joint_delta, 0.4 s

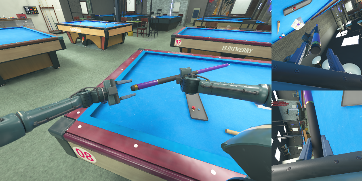R joints 65 82 -79 113 7 -67 -9, 528 -512 239, 76 -57 -31, -38 0 -92, 25. L joints 79 6 -99 61 15 36 22, 530 -199 243, 0 -100 -1, 72 -1 70, 58. Torso joints 372. Base. Head -24 36. Camera 110 -36 555, 74 -33 -59, -41 -91 0

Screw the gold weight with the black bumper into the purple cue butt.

R468502492503395504617476 L547492412507654514934500 B500500500 E500500
